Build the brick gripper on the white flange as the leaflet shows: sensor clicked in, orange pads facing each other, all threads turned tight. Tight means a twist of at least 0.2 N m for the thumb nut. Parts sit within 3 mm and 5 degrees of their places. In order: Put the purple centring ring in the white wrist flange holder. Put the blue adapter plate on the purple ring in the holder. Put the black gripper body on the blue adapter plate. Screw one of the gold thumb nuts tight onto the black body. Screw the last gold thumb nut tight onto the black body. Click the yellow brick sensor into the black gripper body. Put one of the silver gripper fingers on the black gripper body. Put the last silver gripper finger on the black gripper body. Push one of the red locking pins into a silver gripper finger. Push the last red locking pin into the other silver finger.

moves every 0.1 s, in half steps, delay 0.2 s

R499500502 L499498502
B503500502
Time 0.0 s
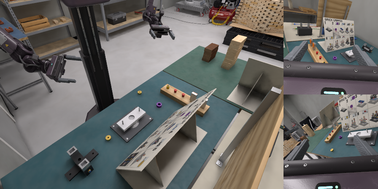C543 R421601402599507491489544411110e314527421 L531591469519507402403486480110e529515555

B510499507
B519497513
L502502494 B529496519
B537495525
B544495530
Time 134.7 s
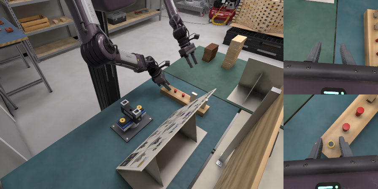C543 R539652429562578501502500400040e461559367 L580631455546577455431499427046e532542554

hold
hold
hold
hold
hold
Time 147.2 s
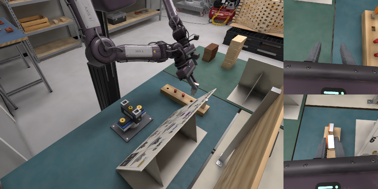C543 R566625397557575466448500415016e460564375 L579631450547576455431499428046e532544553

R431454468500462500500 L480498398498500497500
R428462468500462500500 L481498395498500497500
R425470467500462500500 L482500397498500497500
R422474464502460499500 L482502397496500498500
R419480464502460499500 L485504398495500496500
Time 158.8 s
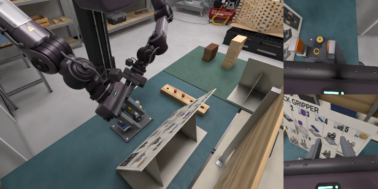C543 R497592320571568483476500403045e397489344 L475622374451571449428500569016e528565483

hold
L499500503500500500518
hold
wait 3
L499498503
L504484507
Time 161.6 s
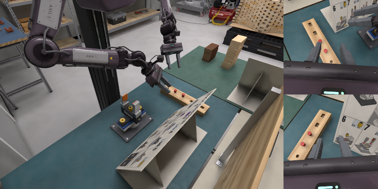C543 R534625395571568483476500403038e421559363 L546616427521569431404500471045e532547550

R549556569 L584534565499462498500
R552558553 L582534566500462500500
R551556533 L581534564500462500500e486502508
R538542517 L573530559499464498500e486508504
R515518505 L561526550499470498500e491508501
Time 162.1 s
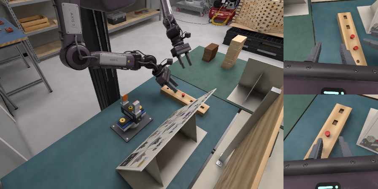C543 R549641411571568483476500403038e438570380 L570626445544569442420500440045e529544554

L542516536500480500500
L515506514500490500500
hold
R497498499 L497498499
hold
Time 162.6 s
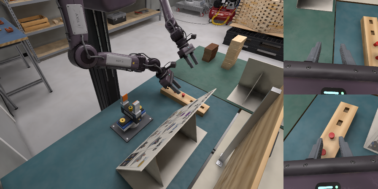C543 R551644411571568483476500403038e440571381 L580630453553568449431500428045e528545554

hold
hold
R498500497 L495498496
hold
R496498498
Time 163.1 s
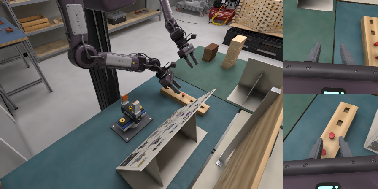C543 R551644411571568483476500403038e440571381 L580630453553568450431500428045e528545554

hold
hold
R510512497 L497498499
R521524492
R529526490
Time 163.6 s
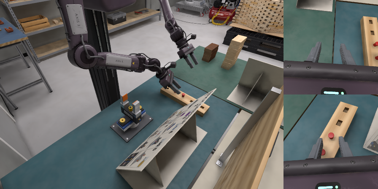C543 R552645411571568483476500403038e441571382 L580630453553568450431500428045e528545554

R527524491
R520520495
R511514496
R505504497
R499500498
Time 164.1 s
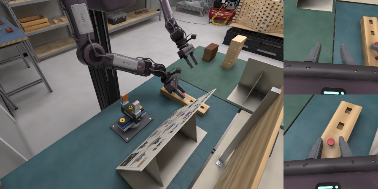C543 R559651409571568483476500403038e448572386 L580630453553568450431500428045e528545554

hold
R497498499500500500462
hold
hold
hold
hold
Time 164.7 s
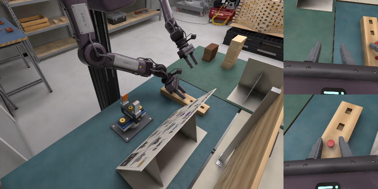C543 R559651409571568483476500403024e448572386 L580630453553568450431500428045e528545554

hold
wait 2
R498478501
R498458501
R496448498
R496442498 L494500497500500500493
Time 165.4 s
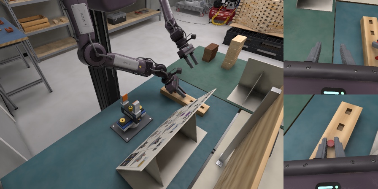C543 R559650409571568483476500403016e447571385 L580630453553568450431500428045e528545554

R495424496 L471506482
R492404493 L446514462
R483396487 L425520446
R477398481 L417524440499500498500
R470402476506506499500e462486471 L413524437
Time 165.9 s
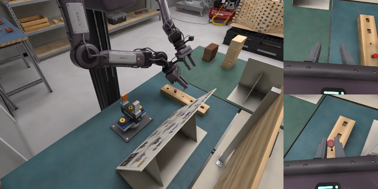C543 R558627408571568483476500403016e441568374 L572632447553568449431499428040e524552550

R466408473515510498500e451490482 L414526439
R462420471524514498500e439494491 L416528438
R460428467528518496500e432498507 L420530438
R458436467532520495500e426502524 L443528445499500498500
R454440464532520495500e425504539 L466524457
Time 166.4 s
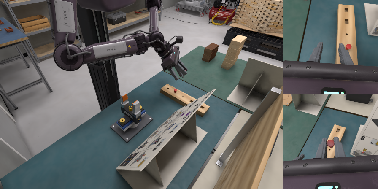C543 R549603401571569486468514406016e426565370 L549640430553568449431499428038e513566535

R449446460530520496500 L483514478
R448452458530520496500
R444458456530518496500
R441466453531518498500
R437476451531520498500
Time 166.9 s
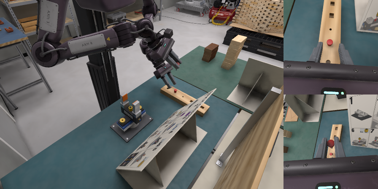C543 R536587390572569494453542422016e408567385 L543644422554567449431500428038e510570529

R436484449533520497500e473494520
R436488449533520497500e468486509
R436494449533520497500e462480506
R438500448532518495500e460478511
R438504448532518495500e463480517
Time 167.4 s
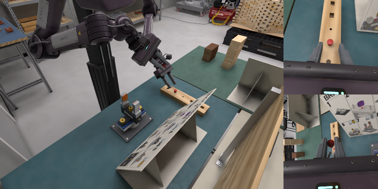C543 R518582375573568501442563448016e398564391 L543644422553567449431500428038e510570529

R439510450530520496500
R439518450530520496500
R440524452530520496500
R441528453530518496500
R442534455530518496500e472476500
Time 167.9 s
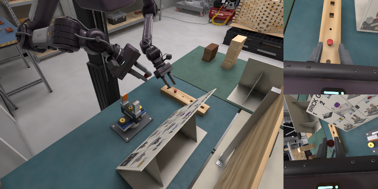C543 R501585360577564507438576480016e389559398 L543644422553567449431500428038e510570529

R443538454530520496500e474476494
R444542456530520496500e487488498
R446546459530520496500e499498498
R451552463531520498500e493490488
R455556466531518498500e490484478
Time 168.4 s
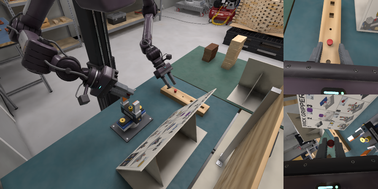C543 R486595349580559511440579512016e384555398 L543644422553567449431500428038e510570529

R457562469530518496500e499494478
R460570475529518497500
R468582481518514499500
R479590491507506500500
R497586511503502501500
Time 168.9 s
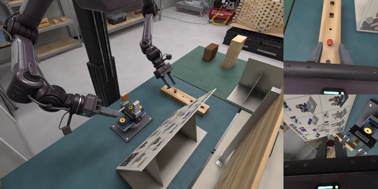C543 R473614338584552513448572547016e385554392 L543644422553567449431500428038e510570529

R518572531
R541548550
R549524557
R532508539
hold
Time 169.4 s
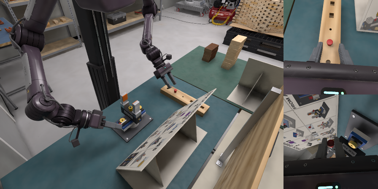C543 R478633345584552513449571549016e390559394 L543644422553567449431500428038e510570529

hold
hold
hold
hold
R501498506 L503500505
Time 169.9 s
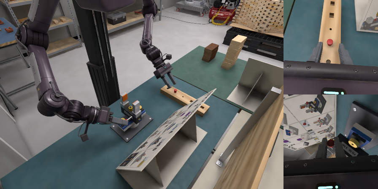C543 R480634348584552512449571549016e391560395 L543644422553567449431500428038e510570529

R501498506 L502502508
hold
hold
hold
R504498507
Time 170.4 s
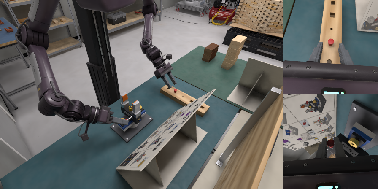C543 R480634348584552512449571549016e391560396 L543645423553567449431500428038e511570530

R510498513e508506509 L501498502
R510498513e509508511
R508498509
R505498509
R502498508
R501500506
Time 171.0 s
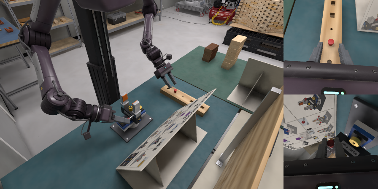C543 R482634350584552512449571549016e392561398 L543645423553567449431500428038e511569529

hold
hold
R508498509500500500500
R515498519
R517498522
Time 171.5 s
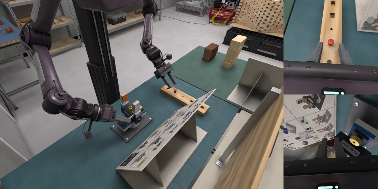C543 R484634351584552513449571549016e392561399 L543645423553567449431500428038e511569529

R516498521
R512498516
R508498509
R503498505
hold
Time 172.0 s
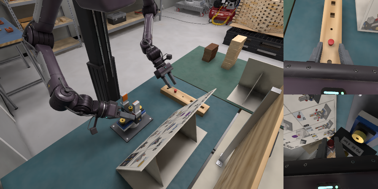C543 R487634355584552512449570549016e393562401 L543645423553567449431500428038e511569529

hold
hold
R500498504500500500518 L511514491
L523530480
L524530477
L520522482
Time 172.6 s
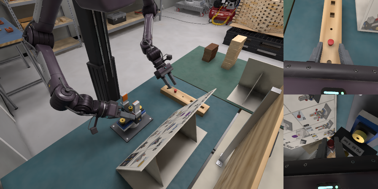C543 R488634355584552512449570550016e393562402 L545647421553567449431500428038e511571526

L509512492
L503502501
hold
L498498504500500500462
hold
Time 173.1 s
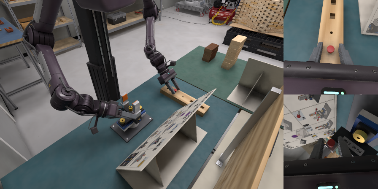C543 R488634356584552512449570549034e393562402 L549651418553567449431500428038e511572522

hold
hold
hold
hold
hold
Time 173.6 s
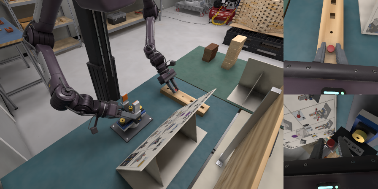C543 R488634356584552512449570550034e393562401 L548651418553567449431500428017e511572522

hold
R484474500 L501478502
R471446498500500500511 L501458502
R465422495 L499448503498500501500
R465408492 L495450503493498504500
R487400485e478480501 L487452498485494513500
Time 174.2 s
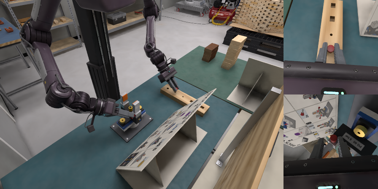C543 R484626355584552512449570550034e387558404 L548646417553567449431500428016e513570526

R515398478 L475458493477490520500
R544408472 L463470489475488524500
R566424466 L456482488475488524500
R583440464 L451488487474488527500
R590452464 L448494486475490528500e467502510
